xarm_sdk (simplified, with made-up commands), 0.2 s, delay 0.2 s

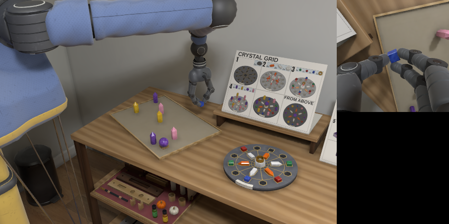R 818 -233 154, 0 0 -100, -88 47 0, 7, tips 0 -18 176, 15 17 178, -15 6 176. Base. Camera -412 -1238 981, 62 62 -48, 68 -73 -7
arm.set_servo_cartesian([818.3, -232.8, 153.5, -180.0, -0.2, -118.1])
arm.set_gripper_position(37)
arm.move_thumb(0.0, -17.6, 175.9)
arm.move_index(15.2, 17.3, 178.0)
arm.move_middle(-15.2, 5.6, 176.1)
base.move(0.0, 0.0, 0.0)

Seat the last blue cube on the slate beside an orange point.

arm.set_servo_cartesian([799.5, -337.1, 152.0, -180.7, -0.1, -84.8])
arm.set_gripper_position(0)
arm.move_thumb(0.0, -12.5, 173.9)
arm.move_index(15.2, 8.7, 175.1)
arm.move_middle(-15.2, 4.6, 175.7)
